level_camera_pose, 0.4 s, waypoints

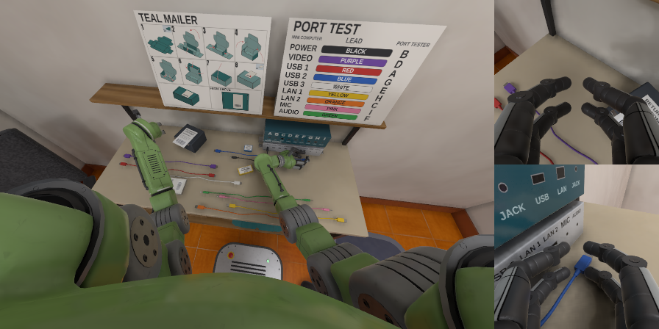R 290 709 478, 87 34 36, 38 0 -92, 15, tips 18 -15 147, 18 16 147, -18 18 147, -18 -17 147. L -442 576 533, -37 67 64, 87 0 49, 13, tips 18 15 146, 18 -14 147, -18 -14 147, -18 14 147. Base. Camera 736, 0 85 52, 100 0 0
R573677370587534536538500408015t500500500i500500500m500500500r500500500 L390644383463567564587500549013t500500500i500500500m500500500r500500500 B500500500

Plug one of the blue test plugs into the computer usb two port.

R573678369587534536538500408000t500508500i500492500m500491500r500509500 Lt500500501
